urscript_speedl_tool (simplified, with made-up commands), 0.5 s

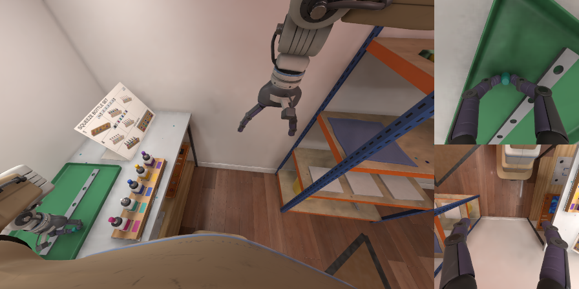R 144 309 295, 0 100 0, -99 0 11, 126, tips 0 -74 146, 0 74 147. L -627 729 96, 0 100 0, -89 0 -45, 13, tips 0 13 146, 0 -16 147. Base. Camera 1590, 0 79 61, 100 0 0

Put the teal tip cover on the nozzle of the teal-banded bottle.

right: speedl(in_tool([0.000, 0.001, 0.000, 0.00, 0.00, 0.00]), a=5)
right: rq_move(0)
right: set_thumb([0.000, 0.000, 0.000])
right: set_index([0.000, 0.000, 0.000])
left: speedl(in_tool([0.002, -0.005, -0.024, 0.00, 0.00, 0.00]), a=5)
left: rq_move(255)
left: set_thumb([0.000, -0.013, -0.010])
left: set_index([0.000, 0.028, -0.013])
set_base([0.000, 0.000, 0.000])
